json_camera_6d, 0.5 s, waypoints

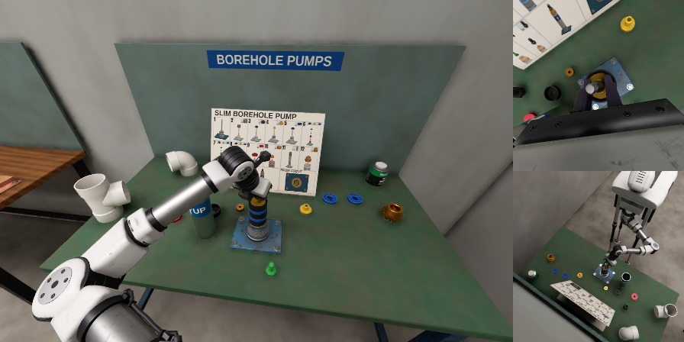R 6 79 644, 24 43 87, 88 28 -38, 23. Base. Head 5 36. Camera 648, 0 -81 -59
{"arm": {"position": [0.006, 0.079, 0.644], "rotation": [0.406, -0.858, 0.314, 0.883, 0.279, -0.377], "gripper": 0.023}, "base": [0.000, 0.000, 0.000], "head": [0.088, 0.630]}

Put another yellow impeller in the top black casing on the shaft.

{"arm": {"position": [0.006, 0.084, 0.647], "rotation": [0.406, -0.857, 0.317, 0.884, 0.280, -0.374], "gripper": 0.041}, "base": [-0.001, 0.000, 0.000], "head": [0.079, 0.629]}
